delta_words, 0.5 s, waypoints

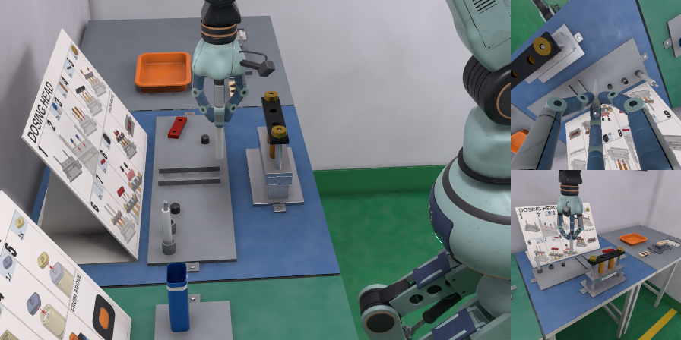R -59 610 1059, -1 100 0, -85 -1 -53, 9, tips 0 -12 146, 11 6 146, -11 6 147. Camera 811, 0 56 83, 100 -1 0

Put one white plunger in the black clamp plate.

R right 103 up 33 away 85 tipaway 1 ccw 23 close 9t500510495i487493492m513493492
